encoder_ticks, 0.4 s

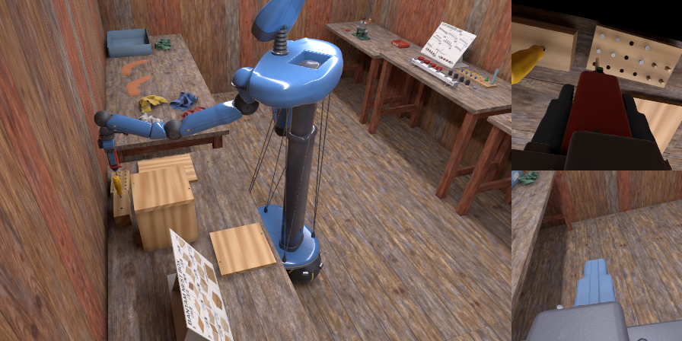R joints 46 -3 141 1 -64 0, 408 -558 304, 67 -69 -27, -72 -70 0, 0. L joints 35 63 46 0 -109 13, 618 587 230, 0 0 -100, 74 -67 0, 46. Torso joints 611. Base. Camera -724 1573 1300, 39 -70 -60, -87 -49 2
2577,2018,3652,2054,1321,2043,0,2441,2765,2573,2046,808,2201,46,611,0,0,2048

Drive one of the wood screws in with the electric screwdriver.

2579,2018,3651,2057,1322,2042,0,2442,2789,2493,2047,855,2197,36,611,0,0,2048
